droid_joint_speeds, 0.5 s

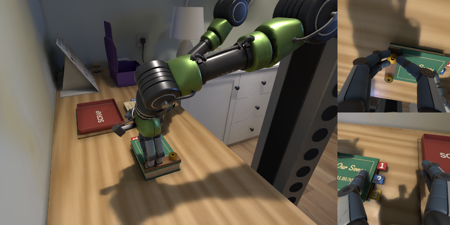R joints -20 8 48 82 -43 0, 545 39 53, 76 34 -56, 46 -88 9, 120, tips 0 -69 145, 12 68 147, -12 68 147. L joints 7 11 64 37 -71 91, 521 223 59, -3 7 -100, 32 -94 -7, 11, tips 0 14 143, 12 -14 145, -12 -14 145. Torso joints 831. Base. Camera 543 636 423, -15 -87 -47, -99 16 2

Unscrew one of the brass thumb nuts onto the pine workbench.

[0.00, 0.00, 0.00, 0.00, 0.00, 0.00, 0.06, 0.000, 0.000, 0.000, 0.000, 0.000, 0.000, 0.000, 0.000, 0.000, -0.12, -0.14, 0.18, -0.56, 0.67, 1.53, 1.00, 0.000, 0.000, 0.000, 0.000, 0.000, 0.000, 0.000, 0.000, 0.000, 0.000, 0.000, 0.000, 0.000]
